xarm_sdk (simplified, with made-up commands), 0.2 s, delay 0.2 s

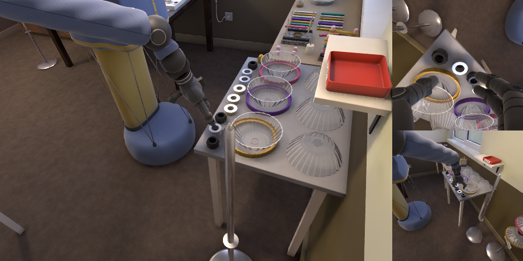R 699 -379 865, 22 25 -94, -75 66 0, 73, tips 0 -51 177, 15 45 178, -15 45 178. Base. Camera 1082 -972 1500, -42 56 -71, 85 51 -10
arm.set_servo_cartesian([699.4, -378.8, 864.9, 179.9, 19.8, -131.5])
arm.set_gripper_position(406)
arm.move_thumb(0.0, -50.7, 176.7)
arm.move_index(15.2, 44.5, 178.1)
arm.move_middle(-15.2, 44.5, 178.1)
base.move(0.0, 0.0, 0.0)

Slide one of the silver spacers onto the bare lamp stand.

arm.set_servo_cartesian([704.7, -370.2, 811.6, 180.2, 25.3, -119.0])
arm.set_gripper_position(359)
arm.move_thumb(0.0, -44.3, 176.3)
arm.move_index(15.2, 39.8, 177.6)
arm.move_middle(-15.2, 39.8, 177.6)
base.move(-0.2, 0.1, 0.0)
